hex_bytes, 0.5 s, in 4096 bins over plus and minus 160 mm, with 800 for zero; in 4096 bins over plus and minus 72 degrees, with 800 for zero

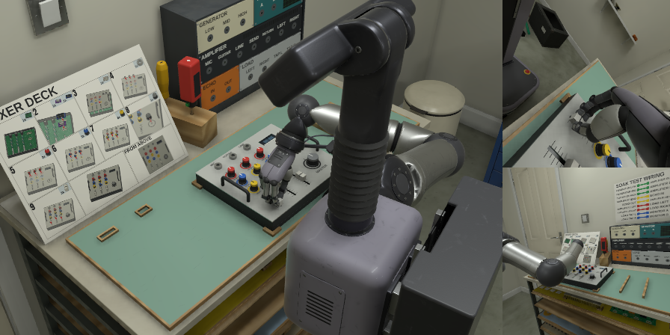R 56 905 988, -2 100 -1, -65 -2 -76, 7, tips 13 27 104, 20 47 105, 6 46 105, -8 36 47. Base. Camera 970, 0 64 77, 100 0 0

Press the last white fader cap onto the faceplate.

7FF7FF676800800800CD37E76FF84981689682B8098A3833800800800800800800
